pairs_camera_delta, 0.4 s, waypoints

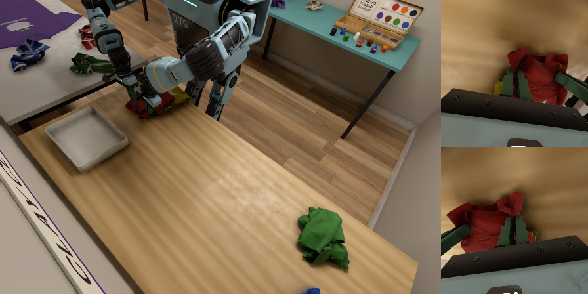R -427 -239 1157, 7 73 68, -73 -43 53, 8. L -334 -173 1108, -26 48 84, -69 -70 18, 7. Base. Camera 844, 10 -62 -78

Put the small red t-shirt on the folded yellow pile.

R: position x=+2 y=+2 z=+5 rotation rx=+0.5 ry=-0.2 rz=+0.0 grip=+1 | L: position x=+4 y=+4 z=+10 rotation rx=-0.1 ry=+0.6 rz=-0.5 grip=+1
